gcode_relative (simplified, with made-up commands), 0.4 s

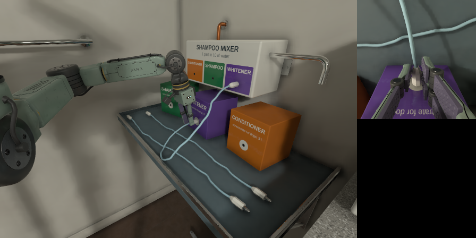R 785 -34 69, 22 -12 -97, 46 89 0, 17. Base. Camera 228 -376 382, 74 53 -43, 58 -82 -2

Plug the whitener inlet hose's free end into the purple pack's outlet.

G91 G1 X1.4 Y0.0 Z0.3 A0.0 B0.0 C0.0 S0.1
